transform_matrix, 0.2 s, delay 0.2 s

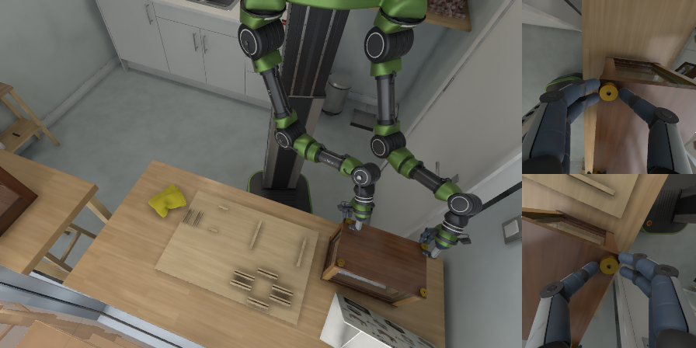R 548 147 1067, -1 -1 -100, -100 -10 1, 28, tips 0 -23 145, 12 22 146, -12 22 146. L 653 419 1067, -1 0 -100, 94 -34 -1, 25, tips 0 22 144, 12 -21 146, -12 -20 146. Base. Camera 973 -274 2038, -55 7 -83, 3 100 6
right matrix: 0.095 -0.995 -0.009 0.548 -0.995 -0.095 -0.008 0.147 0.007 0.010 -1.000 1.067; gripper: 0.028; thumb: 0.000 -0.023 0.145; index: 0.012 0.022 0.146; middle: -0.012 0.022 0.146
left matrix: 0.337 0.941 -0.012 0.653 0.942 -0.337 0.000 0.419 -0.004 -0.011 -1.000 1.067; gripper: 0.025; thumb: 0.000 0.022 0.144; index: 0.012 -0.021 0.146; middle: -0.012 -0.020 0.146
base: 0.000 0.000 0.000

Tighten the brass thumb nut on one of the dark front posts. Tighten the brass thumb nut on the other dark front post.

right matrix: 0.442 -0.897 0.004 0.549 -0.897 -0.442 0.001 0.146 0.001 -0.004 -1.000 1.068; gripper: 0.015; thumb: 0.000 -0.017 0.145; index: 0.012 0.016 0.147; middle: -0.012 0.016 0.146
left matrix: -0.023 1.000 0.003 0.655 1.000 0.023 0.001 0.417 0.001 0.003 -1.000 1.068; gripper: 0.005; thumb: 0.000 0.017 0.145; index: 0.012 -0.016 0.146; middle: -0.012 -0.016 0.147
